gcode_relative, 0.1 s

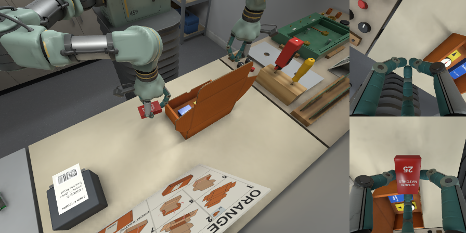R 475 -175 114, 0 0 -100, -76 65 -1, 45, tips 0 -31 146, 26 16 146, -27 16 146. L 463 220 155, 0 0 -100, 94 -33 0, 6, tips 0 11 147, 9 -5 147, -9 -5 147. Base. Camera 800 -301 578, -46 30 -84, 55 84 1

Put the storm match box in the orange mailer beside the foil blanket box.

T1 G91 G1 X-2.2 Y20.8 Z0.0 A0.3 B-0.1 C1.2 S30.6
T2 G91 G1 X0.0 Y0.0 Z0.0 A0.0 B0.0 C0.0 S5.9
